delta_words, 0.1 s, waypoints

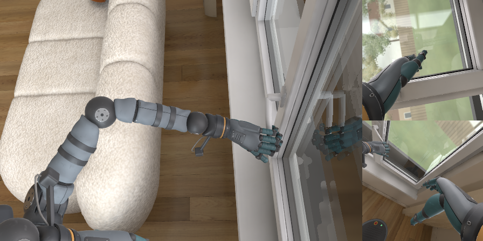R -174 686 114, 0 100 0, 100 0 -1, 96, tips 15 -12 123, 21 106 124, 4 106 125, -13 107 122, -28 104 102. L 157 961 482, 74 49 47, -60 17 78, 0, tips 64 -96 80, 23 -80 105, 5 -84 111, -13 -79 105, -32 -69 91. Camera 2106, -9 87 49, 100 10 0

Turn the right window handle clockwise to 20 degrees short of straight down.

R right 4 down 2 away 2 tipaway 0 L left 13 down 16 away 57 tipaway 18 ccw 7 tipleft 8t500500499i500500500m499502500r501506500l500501501
